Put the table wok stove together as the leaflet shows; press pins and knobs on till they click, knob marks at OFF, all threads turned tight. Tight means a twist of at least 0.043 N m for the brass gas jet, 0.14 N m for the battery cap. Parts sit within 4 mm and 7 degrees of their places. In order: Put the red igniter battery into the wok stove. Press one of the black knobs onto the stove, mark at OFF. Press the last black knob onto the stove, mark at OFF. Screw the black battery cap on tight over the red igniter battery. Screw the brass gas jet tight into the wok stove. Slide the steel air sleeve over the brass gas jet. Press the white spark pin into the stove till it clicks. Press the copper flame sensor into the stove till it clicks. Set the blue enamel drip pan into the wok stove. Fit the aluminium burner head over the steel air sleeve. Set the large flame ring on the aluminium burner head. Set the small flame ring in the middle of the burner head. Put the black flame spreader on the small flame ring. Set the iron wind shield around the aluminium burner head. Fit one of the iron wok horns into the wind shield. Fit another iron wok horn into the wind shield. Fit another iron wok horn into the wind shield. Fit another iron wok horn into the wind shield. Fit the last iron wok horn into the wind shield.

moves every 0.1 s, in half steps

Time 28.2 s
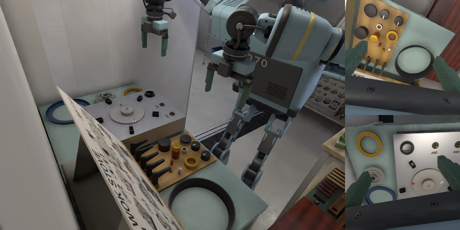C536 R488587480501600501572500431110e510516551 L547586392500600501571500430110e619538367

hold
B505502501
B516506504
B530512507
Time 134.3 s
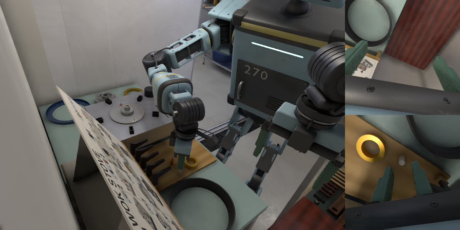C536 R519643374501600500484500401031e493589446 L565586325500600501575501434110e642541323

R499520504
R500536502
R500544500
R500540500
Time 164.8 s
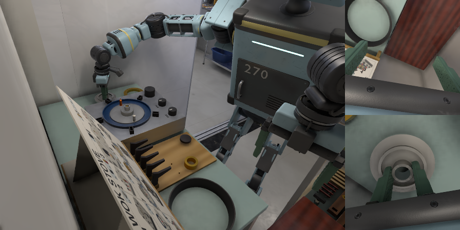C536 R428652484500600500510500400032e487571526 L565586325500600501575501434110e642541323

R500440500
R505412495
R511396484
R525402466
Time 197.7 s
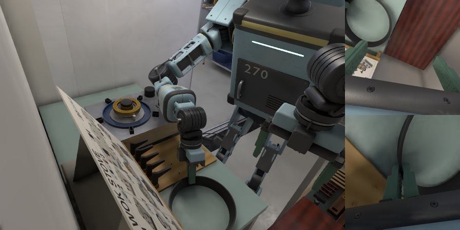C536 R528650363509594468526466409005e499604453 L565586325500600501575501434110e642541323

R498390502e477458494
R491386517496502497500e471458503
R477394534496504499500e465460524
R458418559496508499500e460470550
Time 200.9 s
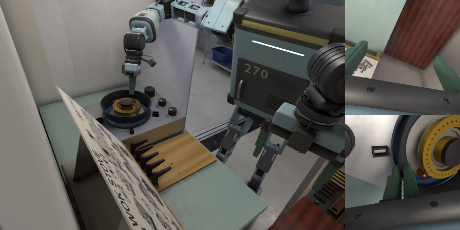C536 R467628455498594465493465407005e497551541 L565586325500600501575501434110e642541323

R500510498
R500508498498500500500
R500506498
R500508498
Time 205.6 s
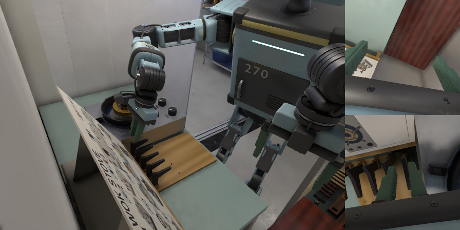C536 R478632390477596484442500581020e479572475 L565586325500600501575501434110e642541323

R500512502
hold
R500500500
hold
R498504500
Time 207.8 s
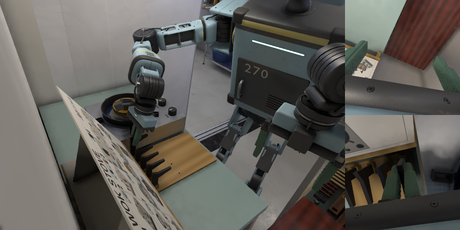C536 R477636390476596484443500582008e479575475 L565586325500600501575501434110e642541323

R500402510500512500500
R497396526502530498500e491450506
R496408544502552498500
R494434562500574498500
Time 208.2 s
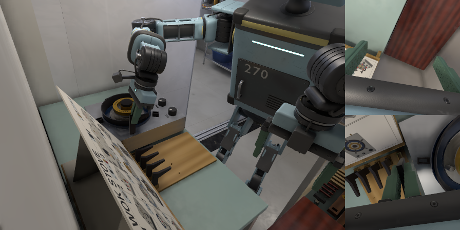C536 R477615395474596490462499592008e477566477 L565586325500600501575501434110e642541323

R492458574500586500500
R493474582502590500500
R494484584500590498500e497486536
R494488584500590498500e498472544
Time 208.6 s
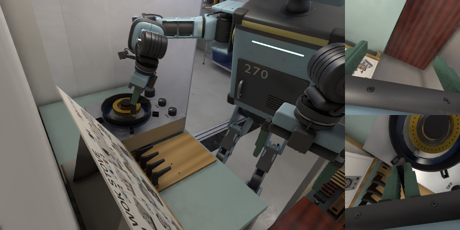C536 R475608412473596508526500596008e477563484 L565586325500600501575501434110e642541323

R496488587500590498500e499464547
R498490585500590498500e502472553
R498490585500588498500e504476554
R499488583500588498500e507482560
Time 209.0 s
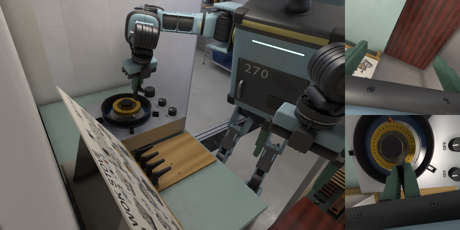C536 R475605431484596522581500559008e477556495 L565586325500600501575501434110e642541323

R499492583500590498500e510496565
R499490581500588500500e514500566
R499502583500586500500e519504573
R498514587500584500500
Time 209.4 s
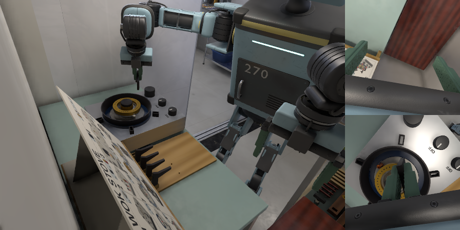C536 R474604449501596527600500496008e480556511 L565586325500600501575501434110e642541323

R500536567500562500500
R500562535500530500500
R498564512
R498548502
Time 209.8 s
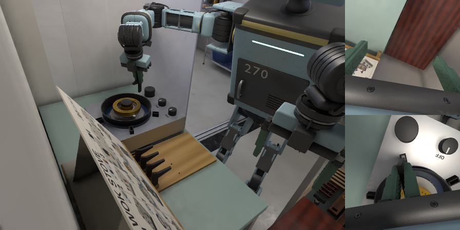C536 R474615459509596526594499467008e484559520 L565586325500600501575501434110e642541323

R500528498
hold
R500500500
hold
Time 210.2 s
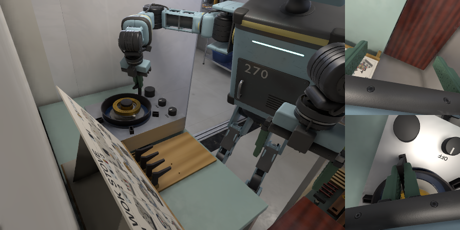C536 R474619458509596525595500467008e484560520 L565586325500600501575501434110e642541323

hold
R500502502
R499504504
R499506504
R500508502
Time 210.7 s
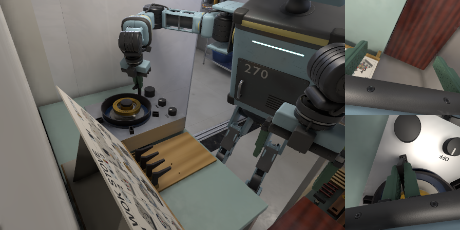C536 R474620459509596525595500467008e484560521 L565586325500600501575501434110e642541323

R500512500
R500512500
R500510500
R498510500
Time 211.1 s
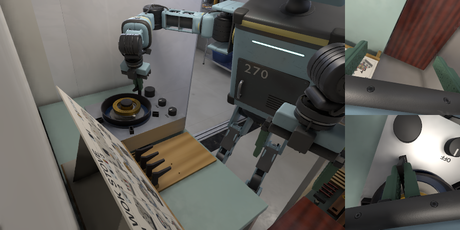C536 R474622459509596525595499467008e484561520 L565586325500600501575501434110e642541323

R498510500
R500510500
R500510500
R500512500
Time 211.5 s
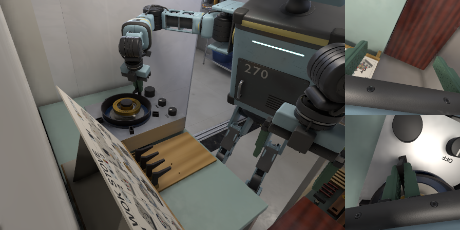C536 R474624459509596525595500467008e484561520 L565586325500600501575501434110e642541323

R500510500
hold
R500500500
hold
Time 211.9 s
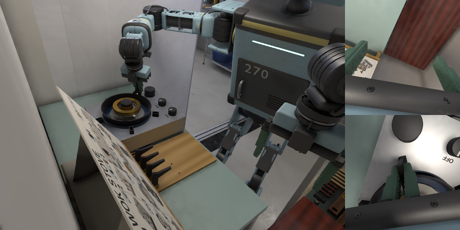C536 R474625459509596526595500467008e484561520 L565586325500600501575501434110e642541323

hold
hold
hold
hold
R498500500500500500512
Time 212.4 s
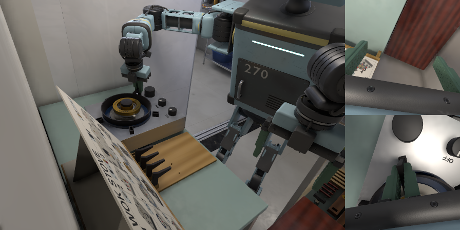C536 R474625459509596526595500467008e484561520 L565586325500600501575501434110e642541323

hold
R500500500
R500500500498500500500
R500498500
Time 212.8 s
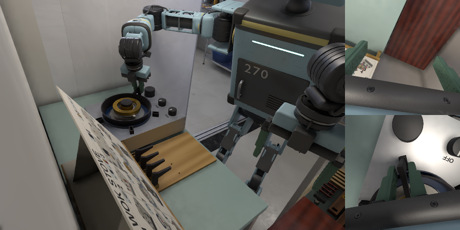C536 R474625459509596525595499467020e484561520 L565586325500600501575501434110e642541323

R500476500
R501452496
R506454469500504500500
R509470430498510502500
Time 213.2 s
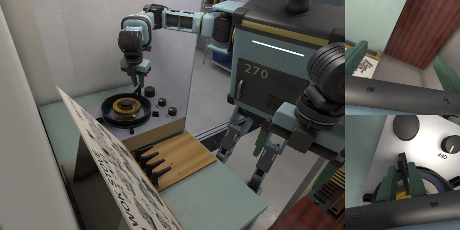C536 R474617456509597524594499466020e483560519 L565586325500600501575501434110e642541323

R514492395493520503500
R516508373487530506500
R517516365484536509500e479506405
R516516363484538509500e486504400
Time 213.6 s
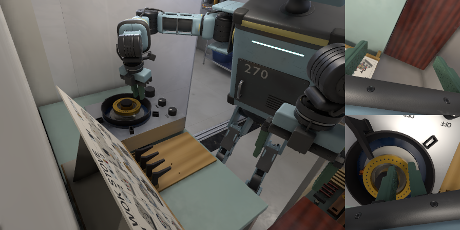C536 R478618430509598515585500448020e478562499 L565586325500600501575501434110e642541323

R516516361486538512500
R514516360486536512500
R514520362486536512500
R513520368487536514500
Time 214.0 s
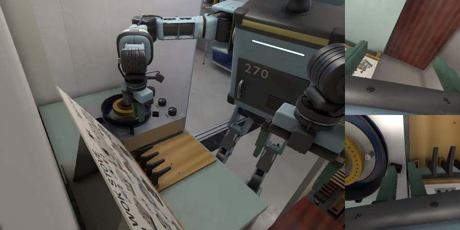C536 R481621400504600503567500426020e478564475 L565586325500600501575501434110e642541323

R512530392492526511500e519510408
R508542424495514507500
R503544460
R498538487
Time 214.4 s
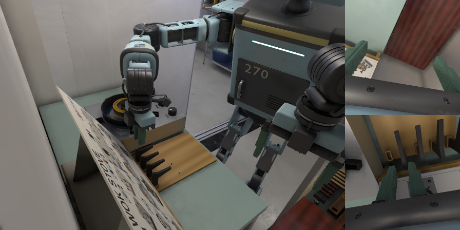C536 R484628383499600499557500418020e482568460 L565586325500600501575501434110e642541323

R498522500
hold
R500502500
hold
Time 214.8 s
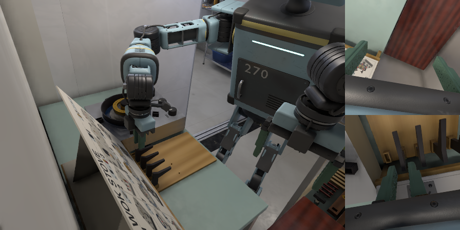C536 R483632382498600499557500418020e482569460 L565586325500600501575501434110e642541323

L500500500
hold
R500504502
R502512502
R502524502
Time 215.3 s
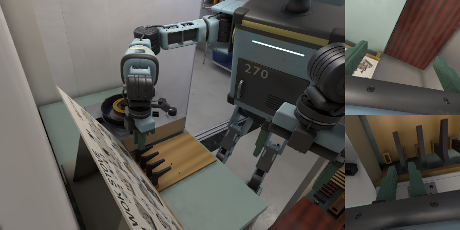C536 R483634383498600499557500418020e482570460 L565586325500600501575501434110e642541323

R502538502
R500546500
R498542500
R500528500
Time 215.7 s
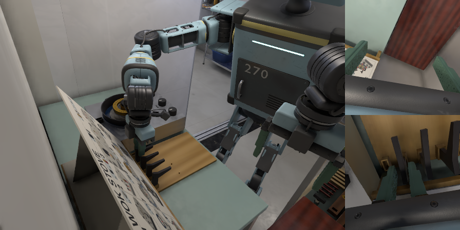C536 R483642383498600499557500418020e483574459 L565586325500600501575501434110e642541323

hold
R500502500
hold
hold
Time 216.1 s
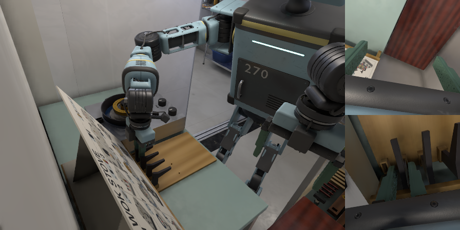C536 R484644383498600499557500418020e483575459 L565586325500600501575501434110e642541323

R500500500502500500480
hold
hold
hold
R498488500
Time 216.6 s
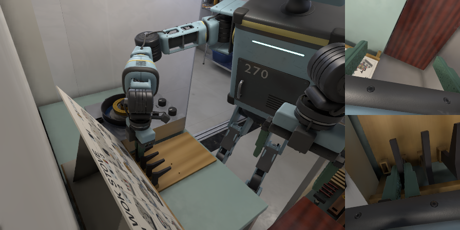C536 R484644383498600499557501418008e483575459 L565586325500600501575501434110e642541323

R498464500
R500438500e493468505
R500418500e491456506
R497402507498504500500e490452512
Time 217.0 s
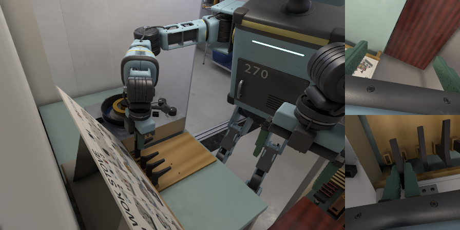C536 R483632383498600499557501418008e482569460 L565586325500600501575501434110e642541323

R488392522500512498500e487450524
R471400545500526498500e484454544
R453432575500546498500e481470570
R441458597500558498500e483484590
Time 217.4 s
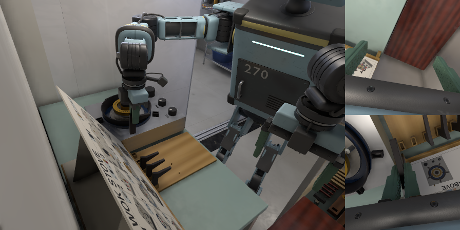C536 R477612392498600499539500408008e478560470 L565586325500600501575501434110e642541323

R435478606500562498500e488492597
R435490610500562498500e494496597
R435494610502562498500e501498594
R433490607500562500500e506496589
